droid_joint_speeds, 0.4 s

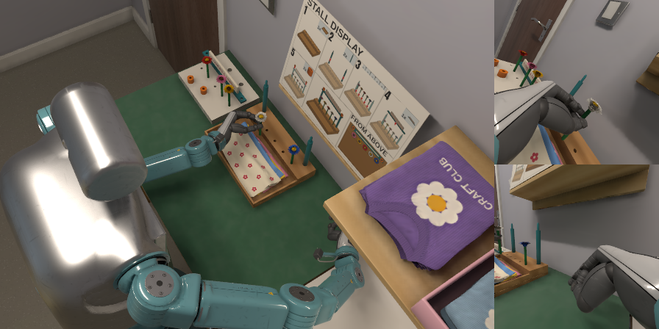R joints 76 35 -121 51 44 40 85, 610 -190 77, 8 74 -67, 90 24 37, 0, tips 21 44 80, 18 47 124, 6 44 75. L joints 8 1 -14 97 -58 -30 142, 586 182 135, 88 -43 -20, -44 -90 -1, 4, tips 16 -37 125, 22 -55 126, 4 -56 125. Torso joints 314. Base. Camera 64 -550 1399, 28 42 -86, 85 -53 2

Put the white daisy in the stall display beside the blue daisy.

[0.00, 0.00, 0.00, 0.00, 0.00, 0.00, 0.00, 1.00, 0.000, 0.000, 0.000, 0.000, 0.000, 0.000, 0.000, 0.000, 0.000, 0.18, -0.12, -0.13, -0.29, -0.17, 0.08, 0.12, 1.00, 0.000, 0.000, 0.000, 0.000, 0.000, 0.000, 0.000, 0.000, 0.000, 0.000, 0.000, 0.000, 0.000]
